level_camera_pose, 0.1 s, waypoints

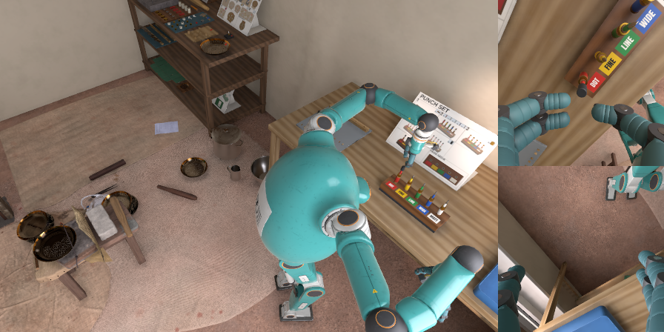R 573 1068 410, 0 100 0, -7 0 100, 126, tips 0 -75 146, 12 74 147, -12 74 147. L 693 1106 1005, 1 100 5, -35 5 -94, 21, tips 0 20 130, 12 -19 130, -12 -19 131. Base. Camera 1306, 0 75 66, 100 0 0
R643767353500600500493500600126t500500500i500500500m500500500 L673776501501600505465505406021t500500500i500500500m500500500 B500500500

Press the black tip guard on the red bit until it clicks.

L673778501502600505465506406021 B500501500
